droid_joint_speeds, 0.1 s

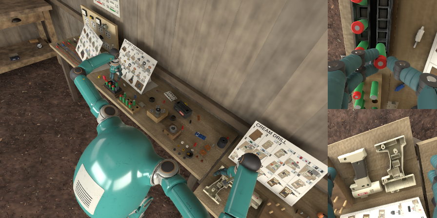R joints 119 138 -60 120 123 -112 -56, 257 -466 223, 0 0 -100, 27 96 0, 126, tips 0 -75 146, 12 74 147, -12 74 147. L joints 108 117 -79 88 -73 92 -3, 410 584 112, 0 -1 -100, 100 -1 0, 8, tips 0 13 146, 12 -12 146, -12 -12 146. Torso joints 356. Base. Camera -263 -408 1075, 55 41 -73, 68 -72 11

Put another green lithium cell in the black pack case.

[0.00, 0.01, 0.00, 0.00, 0.00, 0.00, 0.00, 0.00, 0.000, 0.000, 0.000, 0.000, 0.000, 0.000, 0.000, 0.000, 0.000, -0.03, 0.07, -0.04, 0.13, 0.02, -0.16, 0.05, 1.00, 0.000, 0.000, 0.000, 0.000, 0.000, 0.000, 0.000, 0.000, 0.000, 0.000, 0.000, 0.000, 0.00]
